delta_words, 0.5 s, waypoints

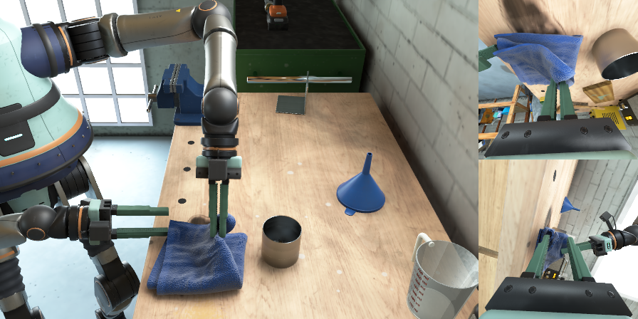R -151 606 627, 98 14 16, 10 -97 22, 36. L -37 574 572, -2 85 -53, 100 0 -3, 5. Camera 652, 0 58 81, 100 0 0

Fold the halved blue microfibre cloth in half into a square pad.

R right 18 up 4 away 3 tipaway 2 L right 0 close 5
